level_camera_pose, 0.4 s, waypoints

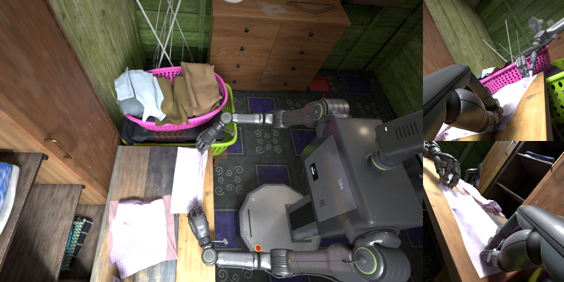R 50 1253 636, -35 87 -36, -60 -50 -62, 0, tips 19 51 148, 26 64 150, 5 59 150, -15 57 144, -32 59 130. L 37 1251 282, -15 69 70, 31 71 -63, 0, tips 14 -50 148, 26 -60 149, 5 -63 150, -15 -58 145, -33 -60 130. Camera 1616, 7 87 49, 100 -8 0
R513813409465587464440450438000t500500500i500500500m500500500r500500500l500500500 L509813321485569570531571437000t500500500i500500500m500500500r500500500l500500500

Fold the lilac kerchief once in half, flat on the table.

R515815409466587464440450438000t501516494i498489496m500494497 L512814320485570570531571437000t505485495i498510497m501507497
